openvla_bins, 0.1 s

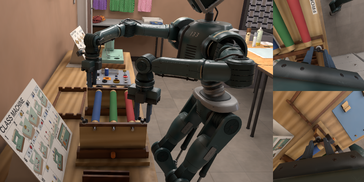R -216 -38 1332, -6 93 37, 40 -31 86, 33. L 22 99 1020, -5 93 38, 92 19 -33, 33. Base. Camera 651, 5 -93 -37

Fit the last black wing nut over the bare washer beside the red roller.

128 128 127 124 164 142 0 128 128 128 126 164 142 1 128 128 128
